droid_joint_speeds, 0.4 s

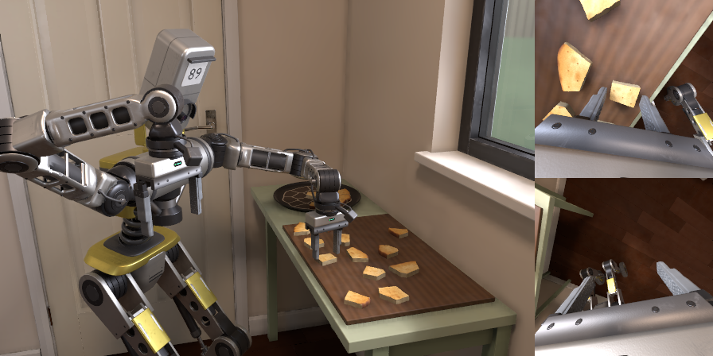R joints -12 125 35 98 -52 102 -146, 358 -345 317, 0 0 -100, -13 -99 0, 110. L joints 74 38 -73 98 -102 98 22, 460 164 44, 0 0 -100, -57 -82 0, 58. Torso joints 274. Base. Camera 900 -971 650, -46 83 -31, 88 48 -2

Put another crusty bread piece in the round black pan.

[0.00, 0.00, 0.00, 0.00, 0.00, 0.00, 0.00, 0.00, -0.03, 0.00, -0.01, 0.00, -0.02, -0.03, -0.01, 0.47, 0.000, 0.000, 0.000, 0.000]
